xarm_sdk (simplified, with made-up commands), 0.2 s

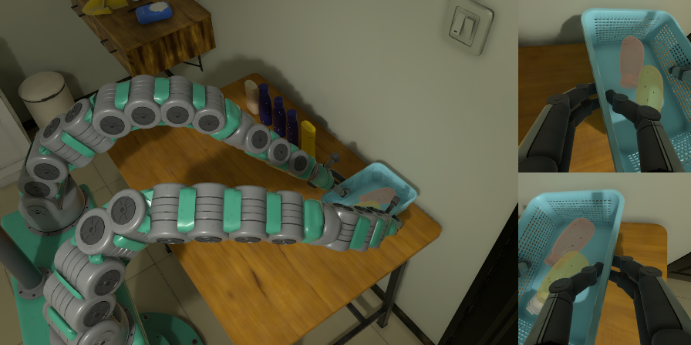R 876 -246 67, 60 35 -71, 37 -92 -14, 0, tips 0 -8 145, 12 11 146, -12 6 146. L 839 -94 65, 66 -22 -71, -18 -97 14, 0, tips 0 8 145, 12 -11 146, -12 -6 145. Camera 255 -806 1194, 26 61 -75, 88 -47 -7
right.set_servo_cartesian([876.2, -246.3, 66.8, -168.7, -43.3, 14.2])
right.set_gripper_position(0)
right.move_thumb(0.0, -8.0, 145.1)
right.move_index(11.5, 10.8, 146.4)
right.move_middle(-11.5, 6.2, 145.6)
left.set_servo_cartesian([838.6, -93.7, 65.3, 169.1, -43.4, -2.6])
left.set_gripper_position(0)
left.move_thumb(0.0, 8.3, 145.0)
left.move_index(11.5, -11.1, 146.2)
left.move_middle(-11.5, -6.0, 145.3)

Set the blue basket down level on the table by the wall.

right.set_servo_cartesian([881.7, -248.4, 64.8, -169.0, -43.5, 14.2])
right.move_thumb(0.0, -0.3, 141.6)
right.move_index(11.5, 3.5, 143.7)
right.move_middle(-11.5, 2.2, 144.0)
left.set_servo_cartesian([844.9, -94.6, 64.3, 169.0, -43.6, -2.7])
left.move_thumb(0.0, 1.6, 141.9)
left.move_index(11.5, -4.4, 144.2)
left.move_middle(-11.5, -3.5, 144.2)
